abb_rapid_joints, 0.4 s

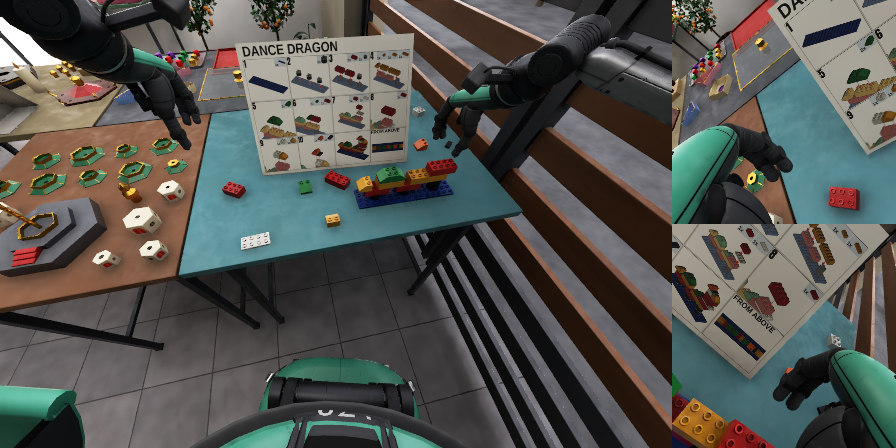R joints 90 58 -74 99 70 -63 26, 606 -218 922, 0 0 -100, 95 30 0, 49, tips 15 14 124, 24 78 126, 7 78 125, -10 41 59, -22 41 54. L joints 106 73 -79 121 67 -86 62, 512 286 1001, 0 0 -100, -96 -27 0, 60, tips 15 -9 125, 23 -84 126, 6 -84 125, -10 -41 66, -22 -39 60. Torso joints 190. Base. Head 3 44. Camera 162 4 1225, 57 4 -82, 5 -100 -1
T_ROB_R: MoveAbsJ [90.2,57.7,-74.3,99.1,70.0,-63.2,25.6], vmax, fine, tool0;
T_ROB_R: g_MoveTo 49.5;
T_ROB_R: Set_thumb [15.0,13.6,124.4];
T_ROB_R: Set_index [23.9,78.1,125.8];
T_ROB_R: Set_middle [7.1,78.0,125.4];
T_ROB_R: Set_ring [-9.9,41.3,59.2];
T_ROB_R: Set_little [-22.0,40.6,53.6];
T_ROB_L: MoveAbsJ [106.1,73.1,-79.0,120.7,66.5,-86.0,62.0], vmax, fine, tool0;
T_ROB_L: g_MoveTo 59.8;
T_ROB_L: Set_thumb [15.1,-9.1,124.6];
T_ROB_L: Set_index [23.3,-84.0,125.8];
T_ROB_L: Set_middle [5.9,-83.7,125.2];
T_ROB_L: Set_ring [-10.3,-40.5,66.3];
T_ROB_L: Set_little [-21.7,-38.7,59.8];
Set_torso [190.2];
Set_base [0.0,0.0,0.0];
Set_head [3.0,44.0];

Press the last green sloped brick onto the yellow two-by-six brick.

T_ROB_R: MoveAbsJ [90.2,47.9,-71.4,80.1,84.4,-62.2,-5.6], vmax, fine, tool0;
T_ROB_R: g_MoveTo 58.9;
T_ROB_R: Set_thumb [15.0,9.9,124.3];
T_ROB_R: Set_index [23.9,83.8,125.8];
T_ROB_R: Set_middle [6.1,83.6,125.3];
T_ROB_R: Set_ring [-9.9,41.0,64.3];
T_ROB_R: Set_little [-21.7,40.1,57.7];
T_ROB_L: MoveAbsJ [106.1,73.1,-79.0,120.7,66.5,-85.9,62.1], vmax, fine, tool0;
T_ROB_L: g_MoveTo 59.9;
T_ROB_L: Set_thumb [15.0,-10.1,124.6];
T_ROB_L: Set_middle [5.8,-83.9,125.2];
T_ROB_L: Set_ring [-10.4,-40.6,65.6];
T_ROB_L: Set_little [-21.5,-38.6,59.8];
